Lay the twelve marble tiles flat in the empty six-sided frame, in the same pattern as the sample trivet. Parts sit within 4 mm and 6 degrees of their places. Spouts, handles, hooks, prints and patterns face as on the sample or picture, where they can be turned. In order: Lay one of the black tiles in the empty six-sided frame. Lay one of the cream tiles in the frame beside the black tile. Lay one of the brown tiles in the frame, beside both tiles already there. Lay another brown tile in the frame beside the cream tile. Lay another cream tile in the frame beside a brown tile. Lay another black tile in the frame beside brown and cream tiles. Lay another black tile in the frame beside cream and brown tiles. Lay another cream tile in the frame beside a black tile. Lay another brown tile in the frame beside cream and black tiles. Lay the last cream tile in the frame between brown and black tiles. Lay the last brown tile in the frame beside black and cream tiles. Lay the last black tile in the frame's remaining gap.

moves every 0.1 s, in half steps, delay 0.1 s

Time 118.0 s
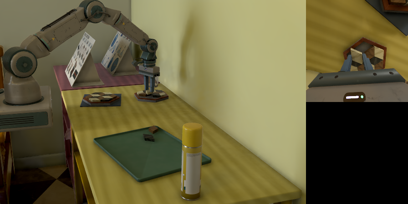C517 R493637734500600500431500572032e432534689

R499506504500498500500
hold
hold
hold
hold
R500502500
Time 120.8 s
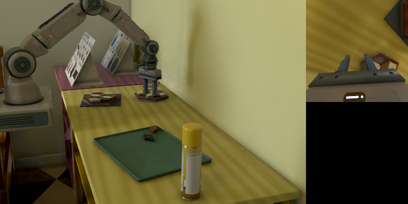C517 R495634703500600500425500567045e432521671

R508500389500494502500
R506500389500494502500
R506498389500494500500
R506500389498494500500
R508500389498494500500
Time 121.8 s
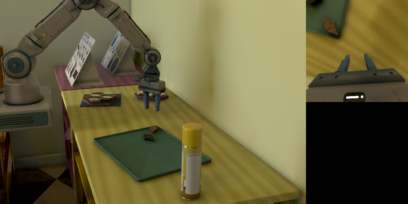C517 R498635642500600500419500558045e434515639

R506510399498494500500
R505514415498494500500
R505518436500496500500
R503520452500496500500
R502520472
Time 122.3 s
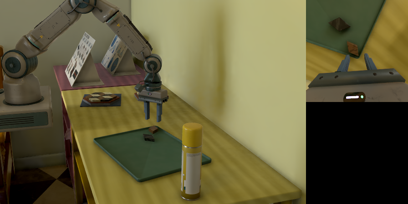C517 R499638623500600500416500554045e436518627

R500514490
R500508498
hold
hold
hold
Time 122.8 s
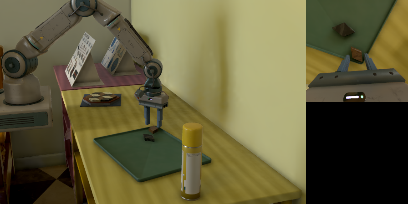C517 R499641620500600500416500554045e437520626

R500504500500498500500
R500510498
R500514498
R500514500
R500510500
R500506500
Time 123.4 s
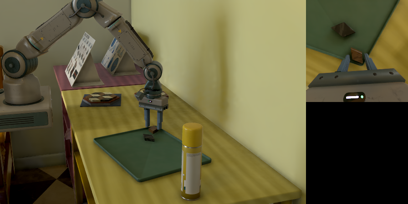C517 R499644620500600500415500553045e439521626

hold
hold
R500500500500498500460
R500500500500498500460
R498500500500500500467
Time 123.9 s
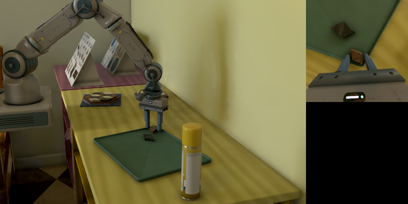C517 R499644620500600500415500552032e439522626

hold
hold
hold
R500488500
R501476504
R499462524500506500500
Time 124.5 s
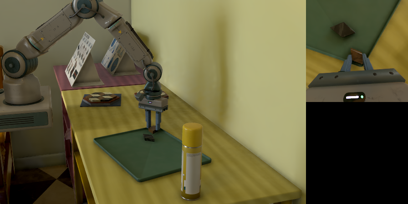C517 R499643620500600500415500552032e438520626

R500460549500512500500
R499466577500522500500
R499476596500530500500
R500484604500534500500
R501492608500534500500
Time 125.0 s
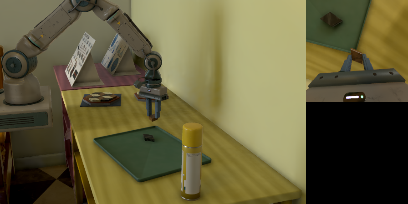C517 R499634640500600500428500569032e435515639

R499496606502534500500
R499498608502534500500
R499500606500534500500
R499502608500534500500
R501500606500534500500
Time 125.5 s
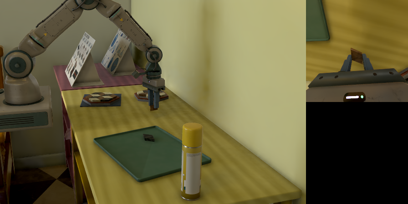C517 R500634668500600500452500588032e434517657

R499498606502534500500
R499498606502534500500
R499500608502534500500
R499500606500534500500
R499500606500534500500
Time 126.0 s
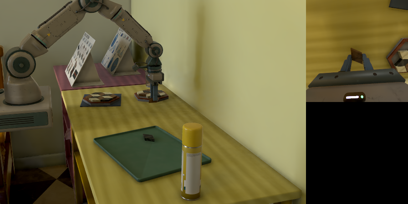C517 R500634696500600500482500598032e432522674

R499502606500534500500
R500504604502534500500
R499506596502534500500
R500508582500534500500
R499512565500530498500
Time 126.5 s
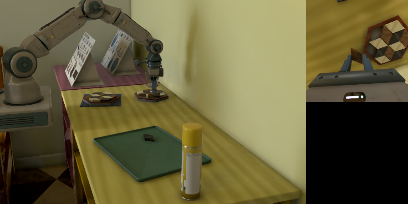C517 R500635720499600500510500600032e431532689

R500514549500524498500
R500512529502516500500
R502512513500510500500
hold
R498502502500502500500
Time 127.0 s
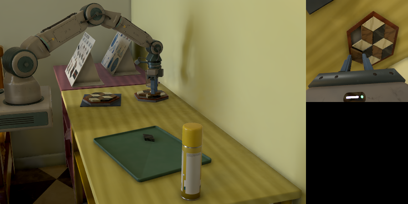C517 R500638729500600500526500596032e431538694

hold
R500500498
hold
hold
R500500500
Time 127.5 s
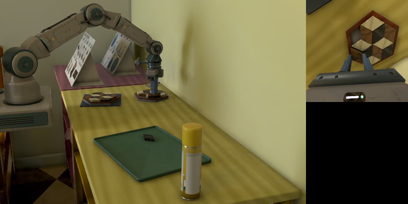C517 R500638729500600500527500596032e431538693

R500504500
R500506500
R500508500
R500508502
R500510502
R500508502
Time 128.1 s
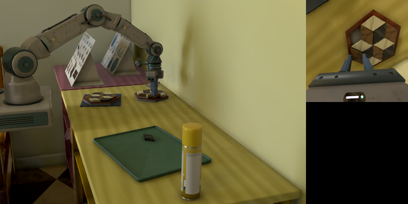C517 R500641729500600500527500596032e431539694

R500506502
R500504500500498500510
R500502500498498500506
hold
hold
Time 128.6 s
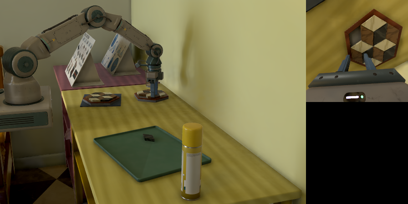C517 R500642730500600499526501597038e431540694

hold
hold
R499490496e494492501
R499478485502502500507e493482496
R497470463
R499472434
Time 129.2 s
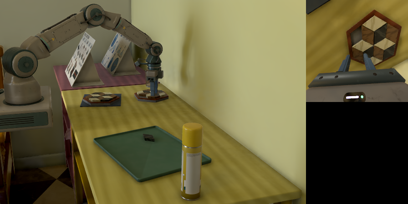C517 R500637724500600500527500596045e430536693

R497478410
R497486393
R496492385
R496496385
R496498385
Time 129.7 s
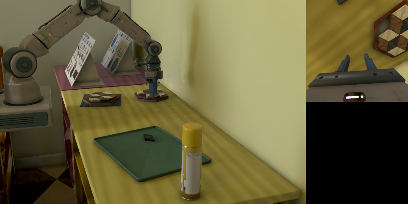C517 R499635699500600500527499596045e430524680

R496498385
R496500385
R498500387498502500500
R498500387
R496500385
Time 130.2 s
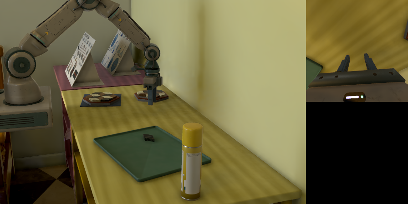C517 R498634669500600500528500596045e431517665

R496500385
R496500385
R496500387
R498500385
R496500385
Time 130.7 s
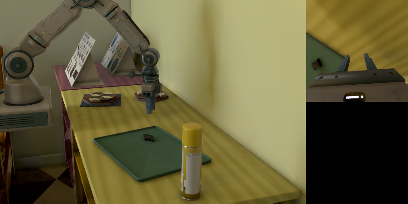C517 R496635639500600500528500596045e433515649

R496500385500502500500
R496502387
R497506389
R498510398
R497514410
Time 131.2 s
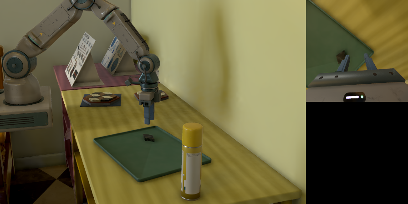C517 R495636610500600501528500596045e435516633

R497518432
R498520451
R500520471
R500516488
R500508498
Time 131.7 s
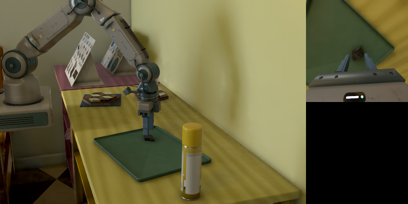C517 R495641599500600500528500596045e438520626

hold
hold
R500506500500502500500
R500512502
R500516502498502500500
R500514502
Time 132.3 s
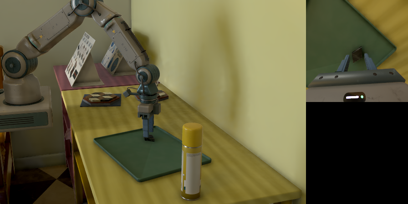C517 R495643599500600500530500596045e439521626

R500510500
hold
R500502500
R500500500500500500460
R500500500500500500460
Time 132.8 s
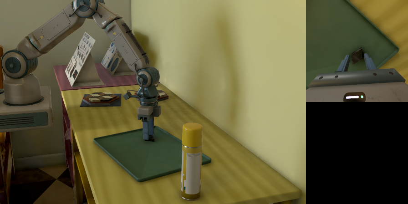C517 R495644599500600499530500595042e439522626

R500500500500500500467
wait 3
R500488500
R499474506
R497462526
R494460550
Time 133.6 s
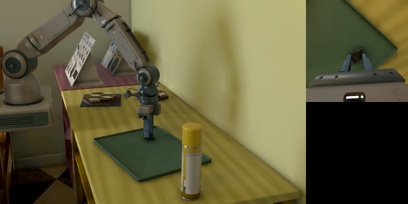C517 R495641600500600499530500595032e437519628

R493466576
R493476597
R493486609
R490492610502498500500
R491496608
